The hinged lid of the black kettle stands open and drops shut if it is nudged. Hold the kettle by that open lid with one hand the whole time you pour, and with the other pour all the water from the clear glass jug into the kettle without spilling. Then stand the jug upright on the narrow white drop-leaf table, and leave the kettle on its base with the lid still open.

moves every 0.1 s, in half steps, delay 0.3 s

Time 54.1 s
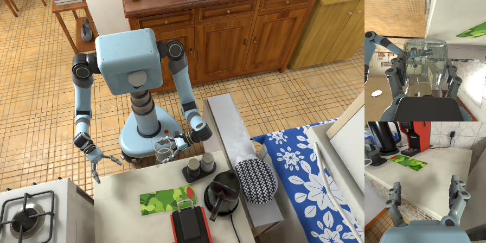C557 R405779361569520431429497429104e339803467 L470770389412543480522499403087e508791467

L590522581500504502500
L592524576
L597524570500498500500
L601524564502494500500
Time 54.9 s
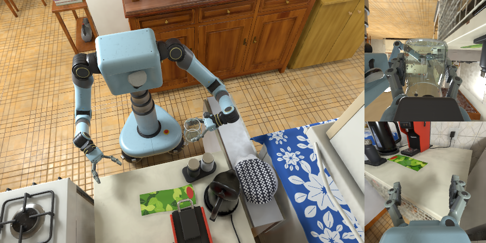C557 R405779361569520431429497429104e339803467 L507779421411543483519500402087e548778508

L607528547500484498500
L609528545502484498500
L609530545502484498500
L605538540500484500500
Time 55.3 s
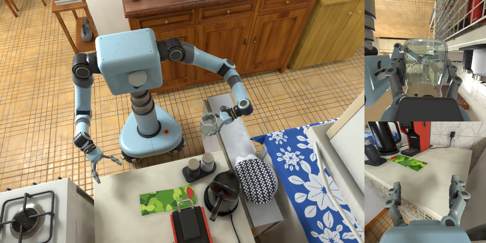C557 R405779361569520431429497429104e339803467 L529784431413542474529499404087e559759524

L597544538500484500500
L578548530500486500500
L554550522502490498500
L527546512
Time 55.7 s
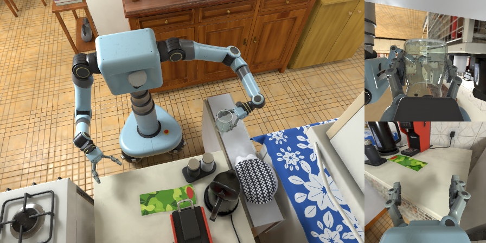C557 R405779361569520430429497429104e339803467 L551791439417542464540499408087e562750529

L512538505
L502530502500500500500
L498522500
L498516500
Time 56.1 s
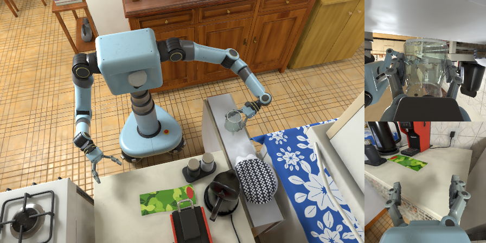C557 R405779361569521430429497429104e339804467 L561801443419543459545500411087e559757527

L498510500500500500516
hold
hold
L500500500
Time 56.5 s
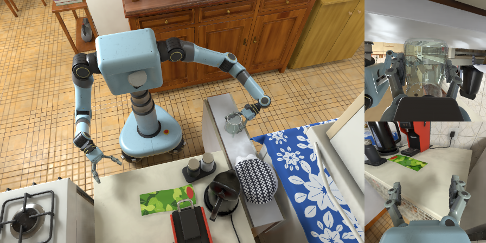C557 R405779361569520430429497429104e339804467 L561805443419543459545500411088e558761526

L502500500
L510494505
L521488512
L539480519
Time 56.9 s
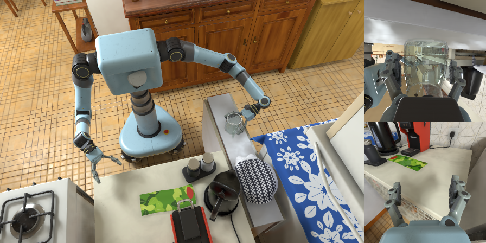C557 R405779361569520430429497429104e339804467 L561806443419542459545500411103e558761526

L550474524
L558470529500500498500
L558468531
L555470535
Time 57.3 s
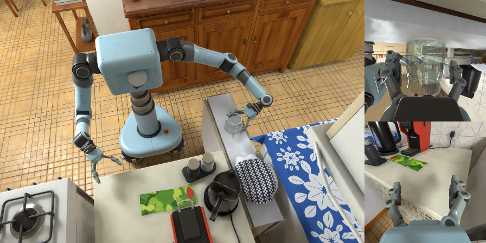C557 R405779361569520430429497429104e339804467 L567803446419543459545500411103e559759524

L551474534500498498500
L540482531498498498500
L526488522
L513494511
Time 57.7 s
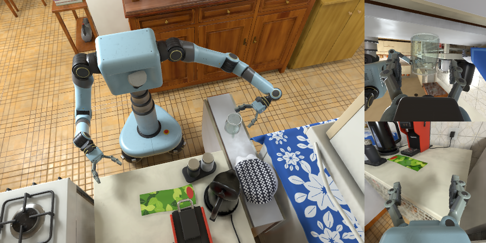C557 R405779361569520430429497429104e339804467 L579797452420543459546499411103e561755521

L504498504500500498500
hold
hold
hold
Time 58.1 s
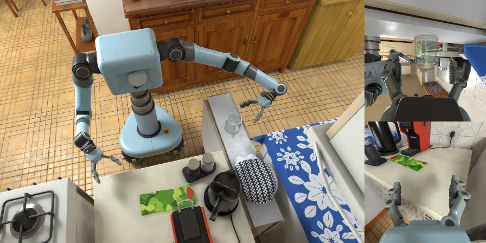C557 R405779361569520430429497429104e339804467 L584795456421544457546498411103e561754520

L500500500
hold
hold
hold
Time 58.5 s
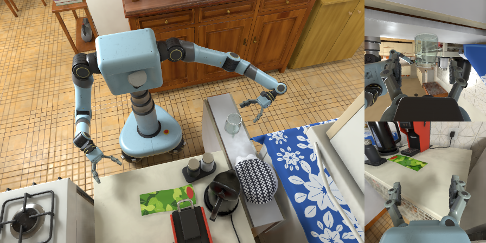C557 R405779361569520430429497429104e339804467 L584795456421544457546498411103e561754520

hold
hold
hold
hold
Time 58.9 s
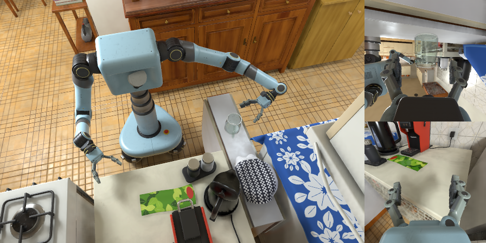C557 R405779361569520430429497429104e339804467 L584795456421544457546498411103e561754520

hold
hold
hold
hold
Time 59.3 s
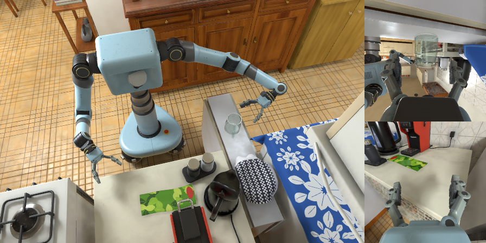C557 R405779361569520430429497429104e339804467 L584795456421544457546498411103e561754520

done
